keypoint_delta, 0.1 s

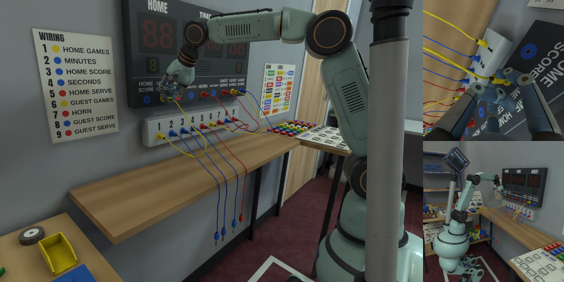R -141 131 852, -40 85 35, -61 -53 58, 21, tips 0 27 100, 14 5 146, -13 4 146. Base. Camera 1262, 1 32 95, 100 -5 0

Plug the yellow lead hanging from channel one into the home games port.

R497500503491492509509508491t500500500i490498496m511499496 B500500500
